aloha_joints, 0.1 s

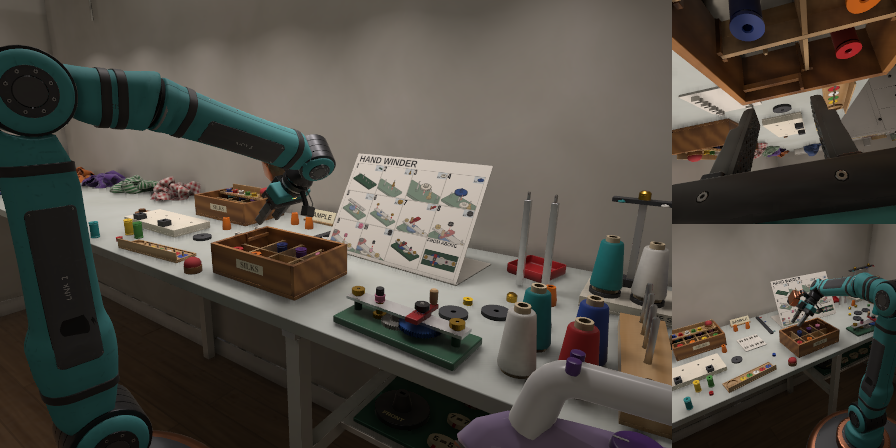R joints -10 -7 117 43 84 -111, 502 229 933, -25 65 -72, -93 -36 0, 48. Base. Camera 62 -814 1220, 51 82 -26, 85 -53 -1
[-0.170, -0.127, 2.036, 0.751, 1.458, -1.946, 0.44, 0.000, 0.000, 0.000]

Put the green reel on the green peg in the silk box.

[-0.310, -0.159, 2.066, 0.781, 1.366, -1.848, 0.44, 0.000, 0.000, 0.000]
